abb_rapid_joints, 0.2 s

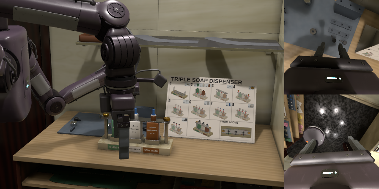R joints 0 135 -5 104 -71 42 109, 390 -470 368, 0 0 -100, 0 -100 0, 110. L joints 20 22 18 88 -28 -103 -93, 524 502 149, 7 38 -92, 99 -11 3, 46. Torso joints 758. Base. Camera 304 -1304 721, 15 95 -28, 99 -16 1
T_ROB_R: MoveAbsJ [0.1,134.7,-5.4,104.2,-71.5,41.8,109.0], vmax, fine, tool0;
T_ROB_R: g_MoveTo 110.0;
T_ROB_L: MoveAbsJ [19.9,21.6,18.1,88.5,-27.8,-102.7,-92.8], vmax, fine, tool0;
T_ROB_L: g_MoveTo 45.7;
Set_torso [757.8];
Set_base [0.0,0.0,0.0];

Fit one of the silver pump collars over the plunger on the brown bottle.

T_ROB_R: MoveAbsJ [0.0,134.7,-5.4,104.2,-71.5,41.8,109.0], vmax, fine, tool0;
T_ROB_L: MoveAbsJ [18.2,23.9,23.1,84.7,-27.6,-99.5,-93.2], vmax, fine, tool0;
T_ROB_L: g_MoveTo 47.7;
Set_base [0.2,0.0,0.0];
